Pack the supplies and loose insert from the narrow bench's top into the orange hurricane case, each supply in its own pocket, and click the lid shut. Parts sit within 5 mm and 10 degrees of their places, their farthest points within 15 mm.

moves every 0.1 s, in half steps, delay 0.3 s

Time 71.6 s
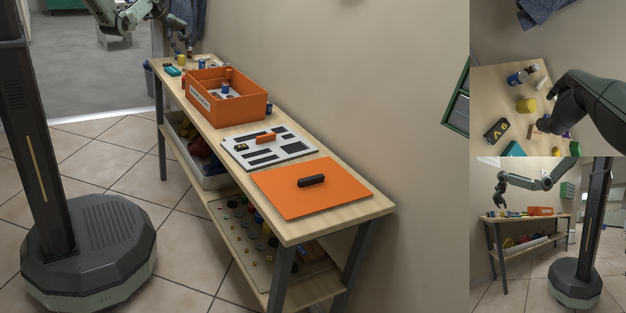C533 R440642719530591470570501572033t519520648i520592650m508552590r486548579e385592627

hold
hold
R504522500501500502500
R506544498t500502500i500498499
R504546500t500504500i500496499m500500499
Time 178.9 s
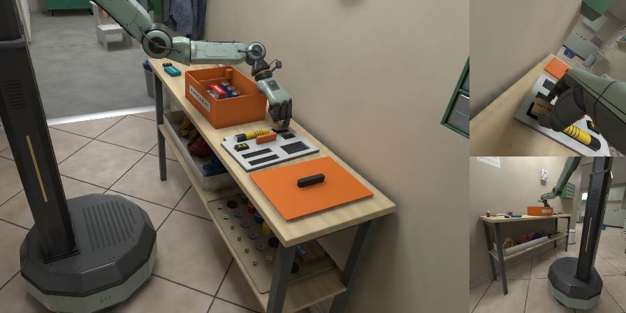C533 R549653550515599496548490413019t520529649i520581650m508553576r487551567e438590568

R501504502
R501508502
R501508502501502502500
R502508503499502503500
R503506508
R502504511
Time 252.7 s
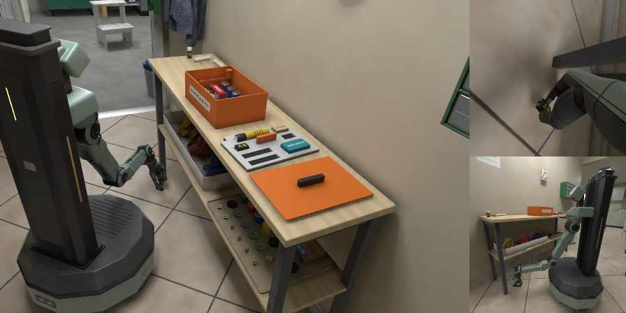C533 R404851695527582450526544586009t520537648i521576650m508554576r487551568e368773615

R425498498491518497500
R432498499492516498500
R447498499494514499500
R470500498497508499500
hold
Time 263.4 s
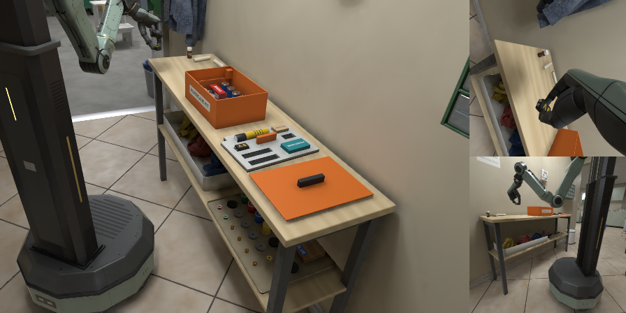C533 R416630686535587465565504576009t520536649i521576650m508554576r487551568e366627612

R596496483
R580496487
R560496490
R532498494t502515496i502485495
hold
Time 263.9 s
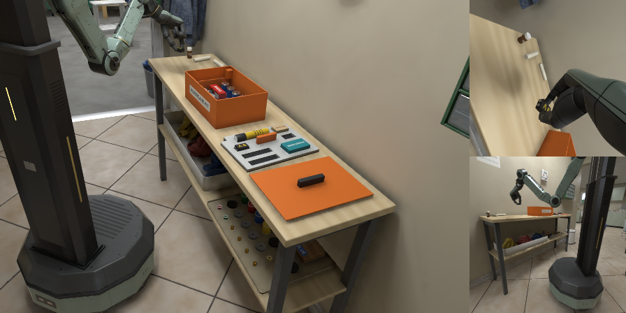C533 R444628680537586466566501575009t520536649i521576650m508554576r487551568e376627611

hold
hold
R500500500502500499500
hold
hold
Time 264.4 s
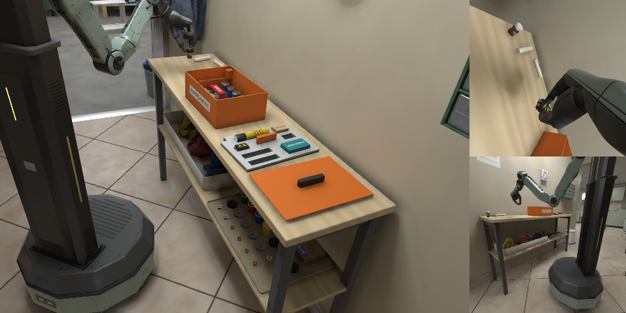C533 R452628678537586466566501575009t520536649i521576650m508554576r487551568e380626611

R511510498500490500500
R524522496500478500500
R529528493500470500500
R527526494500466500500
R526524495500464500500
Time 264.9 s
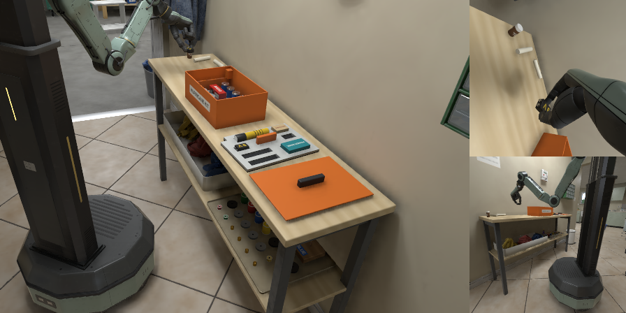C533 R453629678539586468564500577009t520536649i521576650m508554576r487551568e380626609

R526522495500466500500
R524522494502466499500
R524524494502466499500
R526528493500466500500
R526534493500466500500
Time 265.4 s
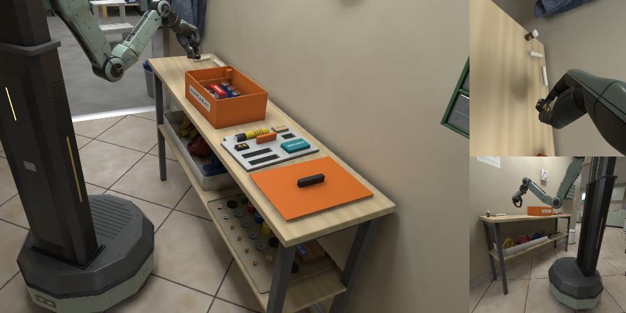C533 R461636677547586481537501593009t520536649i521576650m508554576r487551568e382629601

R529548493501466502500
R530558495501470502500
R521560496500480500500
R511554498500490500500
R503532498500496500500
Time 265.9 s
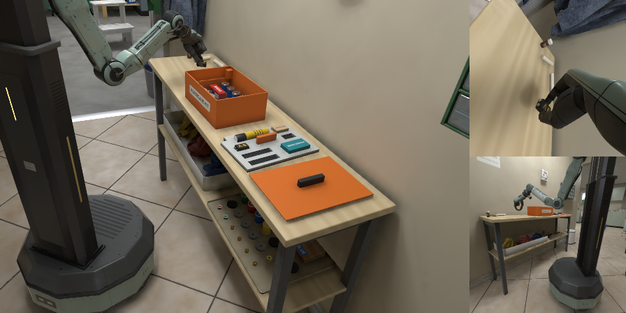C533 R469645676551586498504500600009t520536649i521576650m508554576r487551568e385630595

hold
R500498500
hold
hold
hold
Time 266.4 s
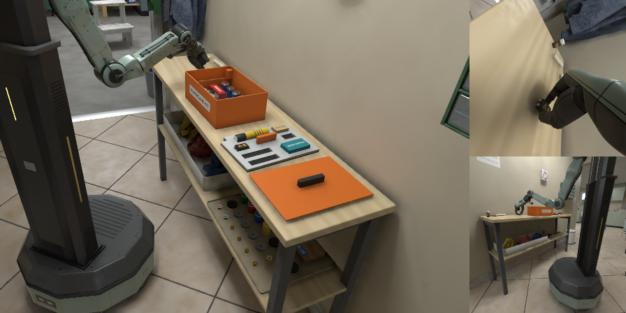C533 R472656676550586503494500600009t520536649i521576650m508554576r487551568e386630592

hold
R497504499500498500500
R496508498
R496510498
R499508498502500499500
R500508500
R500510500
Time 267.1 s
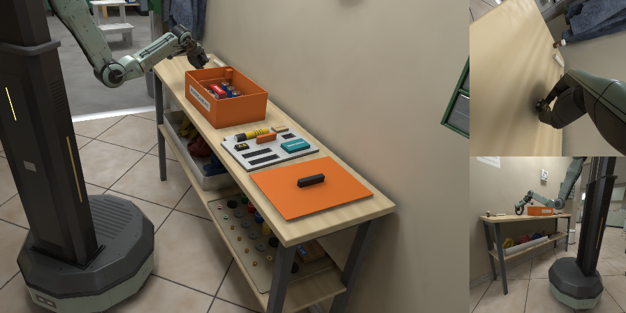C533 R471658676550586503493500600009t520536649i521576650m508554576r487551568e385631592

R498510501
R498510501
R499510498
R500500500
hold
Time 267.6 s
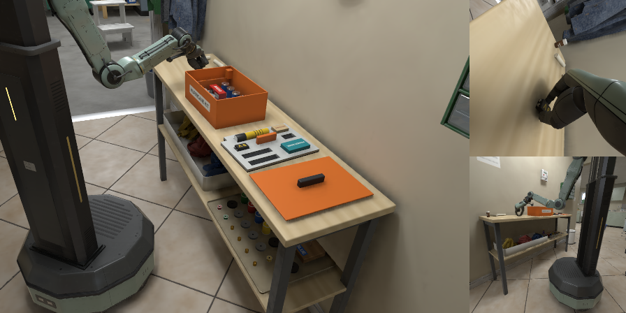C533 R471660676551586504493500600009t520536649i521575650m508554576r487551568e385631591

hold
hold
hold
hold
Rt502511497i502489497
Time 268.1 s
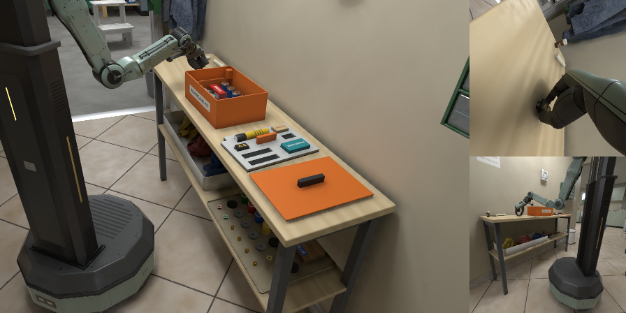C533 R471660676551586504493500600009t520536649i521576650m508554576r487551568e385631591

Rt501504499i501496499
Rt500499500i500501500
hold
Rt500499500i500501500
Rt500499500
Rt500497500i499503500
Rt500492500i498507500m500499504r500499503
Rt500493500i499507500m500499508r500498507
Rt500496500i499504500m500498509r500497508
Ri500501500m500500507r500498508
Rm500500506
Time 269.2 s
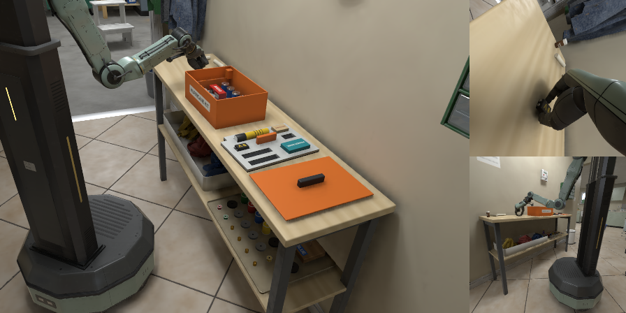C533 R471660676551586504493500600016t519531649i520581650m508553577r487551568e385631591

R500498500500502500500m500500503r500500503
R500494500500510500500m500500503r500500502
R498490501499520503500
R499488503499528503500
R500486504500530500500
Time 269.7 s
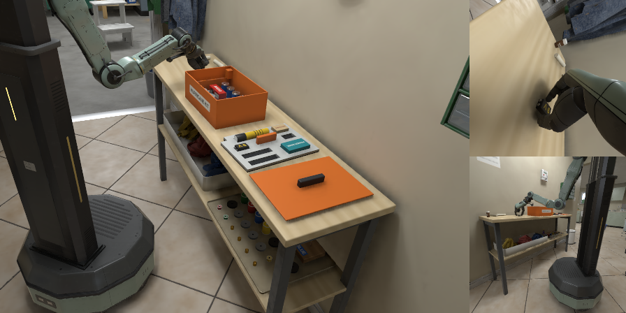C533 R471660676551586503494500600022t519527649i520585650m508552588r487548578e384631591

R500486504500532500500
R500486504501534502500
R500486504501534502500
R501488502499536503500
R501488502499536503500
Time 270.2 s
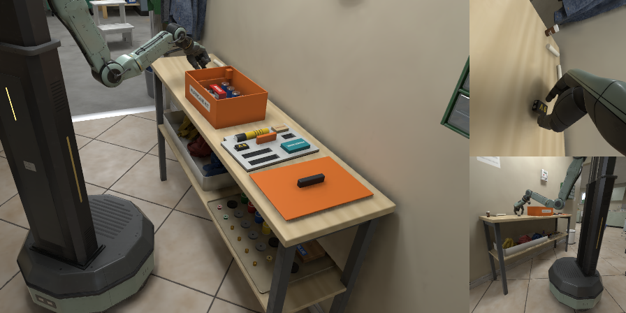C533 R471657676548587491519500598022t519527649i520585650m508552589r487548580e383631594

R500488504501534502500
R502488503500534500500
R501490502500536500500t500499500i500501500
R502490503501536502500t500495500i500504500
R502488503501534502500t500492500i499508500
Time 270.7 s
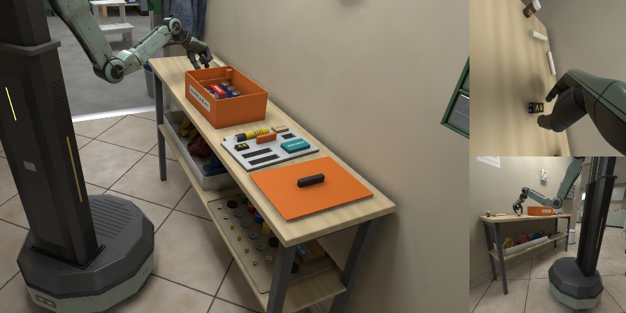C533 R471653676540588476551500586022t519527649i520585650m508552589r487548580e384629600

R501488502501534502500t500490500i499509500
R501490502501536502500i500507500
R504490502501536502500
R502494503501534502500
R501502502501534502500
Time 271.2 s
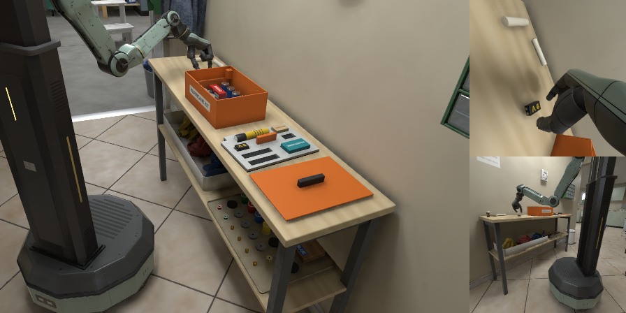C533 R471650676529589465577500564032t519520649i519592650m508552589r487548580e386625608

R503508501500536500500
R503512501500534500500
R501512502503530501500
R501512502503526501500
R501512502500522500500
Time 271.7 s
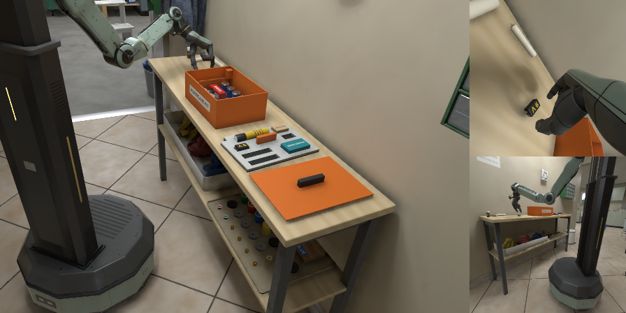C533 R472650676514590459594500533038t519516649i520596650m508552589r487548580e390619617

R503506501500512500500
R500502500500504500500
hold
R500498500
hold
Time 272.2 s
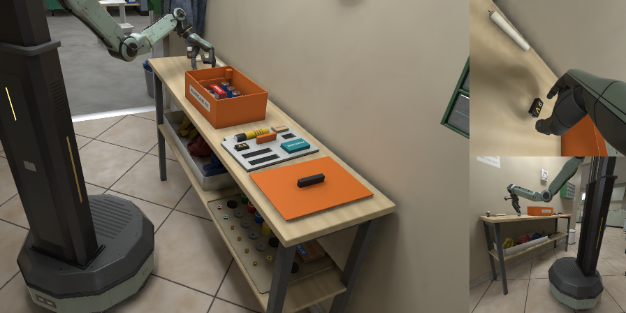C533 R472653676505590458599500511038t519516649i520596650m508552589r487548580e393615623

hold
R500516500500498500500
R503530501500496500500t501503500i500498500
R502530499t501505500
R500522500t500509499i500494499m500500498r500501498
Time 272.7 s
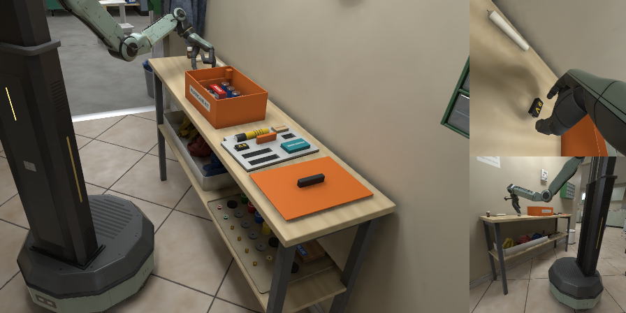C533 R472653676505591458599500511038t519516649i520596650m508552589r487548580e393615623

R500514500t500501500i500499500m500501500r500501500
Rt500498500
Rt500496500r500500501
Rt500501500i500498500
Rt500506500i500494500
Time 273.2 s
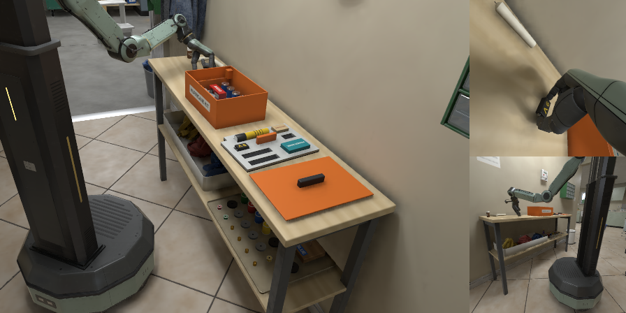C533 R472660676505590458599500513031t520522649i520592650m508552589r487549579e392616622

Rt500510500i500491500
Rt500505500i500495500
Rt500499500i500499500
Rt500504499i501493499m500499499r500500499
Rt501511498i502488498m500500496r500500496
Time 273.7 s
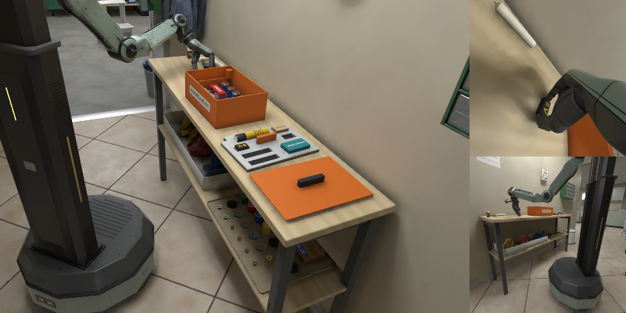C533 R472660676505590458599500513026t520525649i520588650m508553589r487549580e392616622

Rt501516497i502484497
Rm500500496r500500496
Rt501516497i501484497m500500496r500500497
Rm500500496r500500497
Rm500500496r500500497
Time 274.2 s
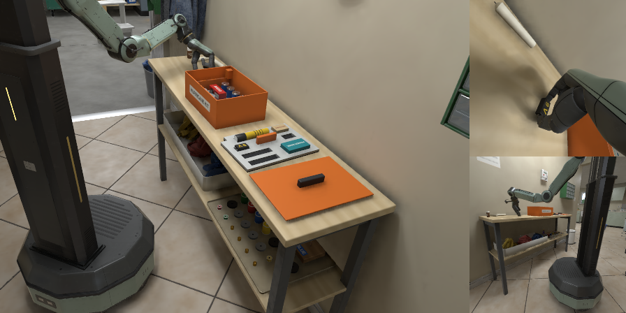C533 R472659676505590458599500513024t520526649i520586650m508553586r487549576e392616622

Rm500500496r500501497
R499494498
R501466497m500500497r500501497
R506436491m500501497r500501497
R515414479501498502500
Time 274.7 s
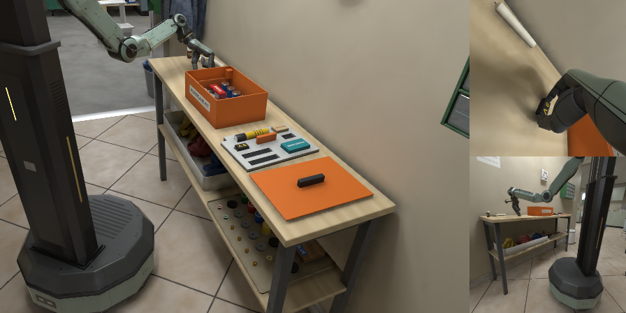C533 R472659676505590458599500513024t519526649i520585650m508553579r487550571e392616622

R522410464501498502500
R533416448501498502500t502517497r500501499
R541430435
R549446425501496502500
R553458420501494502500
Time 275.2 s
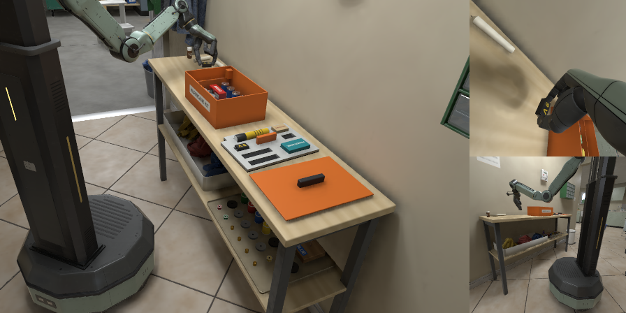C533 R476640670505591459599500514024t519526649i520585650m508554576r487551568e395615621

R554468415499494503500
R556478414499494503500
R556486414501492502500
R555490412501492502500
R556494409501494502500
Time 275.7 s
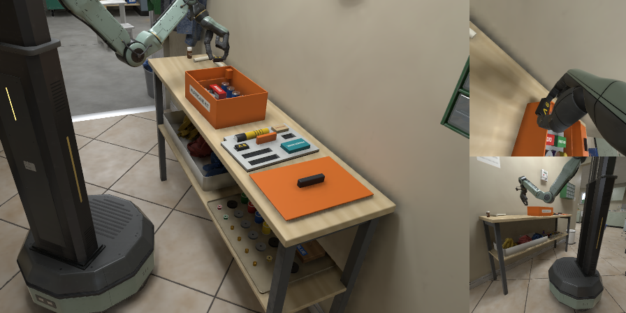C533 R490627648505592460598502519024t520527649i519585650m508554576r487552567e402616612

R557498411501492502500
R558498413501492502500
R557498411502492503500
R557498411502492503500
R557500411501492502500
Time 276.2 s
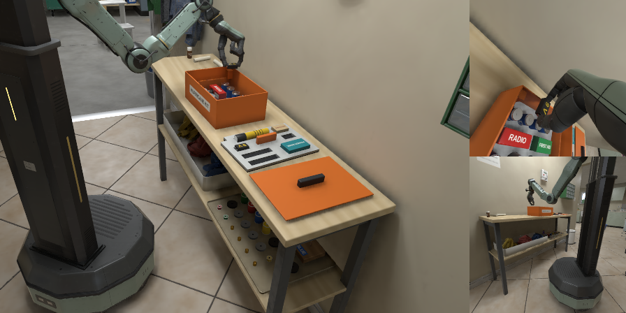C533 R505625623506592462596505527024t520527649i519585650m508554576r487552567e410617600

R555500412501492502500
R555498412502492503500
R557498411504492502500
R557500411501490502500
R555502412501492502500
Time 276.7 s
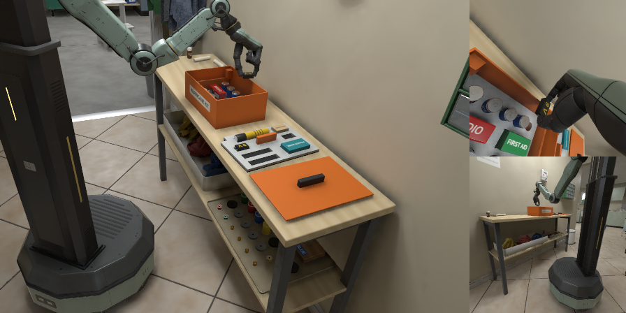C533 R521625598506593464594507534024t520527649i519585650m508554576r487552567e419614587

R555504412501492502500t500516496
R555510412501492502500
R556514414503494501500
R556520414503494501500
R554528417501494502500
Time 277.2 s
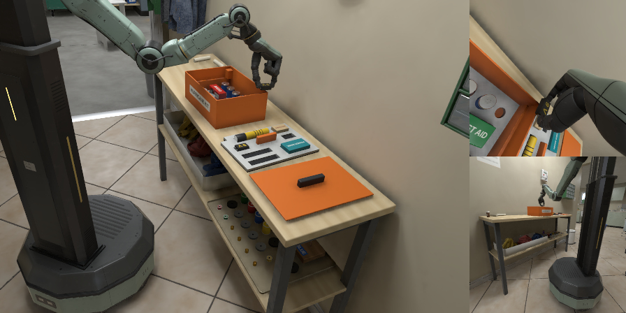C533 R536626573506594466590510542024t520527649i519585650m508554576r487552567e430607574

R548540424500494500500
R542548432500494500500
R533556448
R525560462
R520564473501498497500
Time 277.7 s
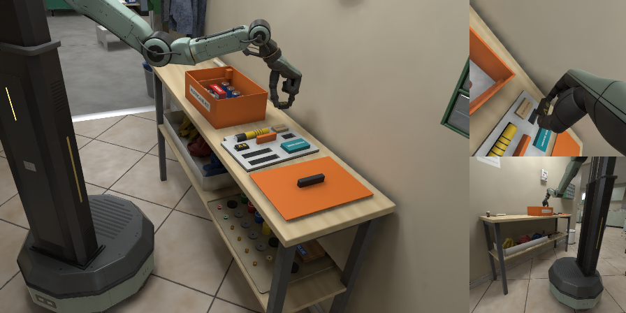C533 R551635550505595468587512547024t519527649i519585650m508554576r487552567e440595561

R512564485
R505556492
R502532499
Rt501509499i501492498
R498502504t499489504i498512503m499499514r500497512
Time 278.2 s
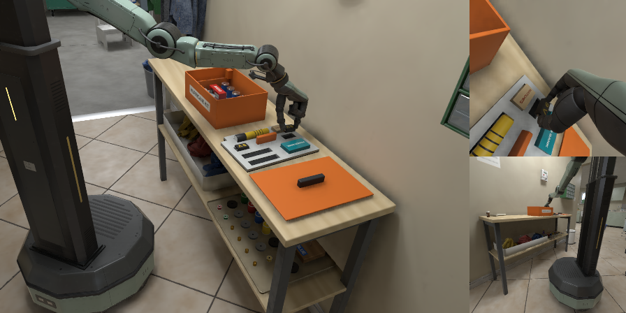C533 R556652541505595469586512549020t519529648i520583650m508554576r487552567e445586554

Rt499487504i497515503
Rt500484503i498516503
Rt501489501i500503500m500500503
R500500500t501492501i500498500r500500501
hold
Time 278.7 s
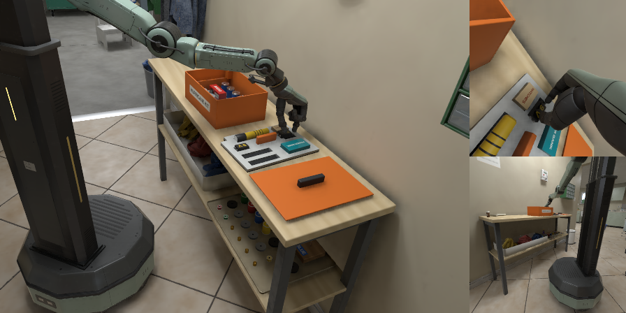C533 R557654541506595468586511549015t519533649i520583650m508552588r487548578e445585554

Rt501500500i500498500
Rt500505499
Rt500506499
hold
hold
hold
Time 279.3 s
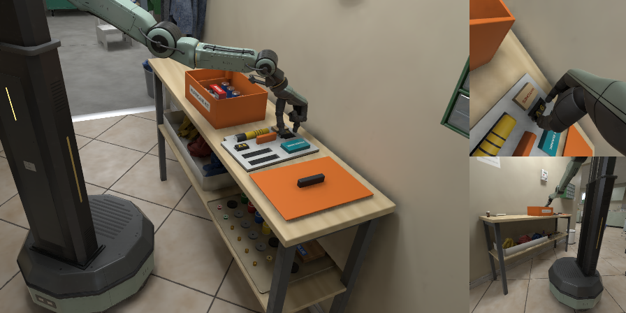C533 R557654541506595468586511549023t520526649i520583650m508552589r487548580e445585554

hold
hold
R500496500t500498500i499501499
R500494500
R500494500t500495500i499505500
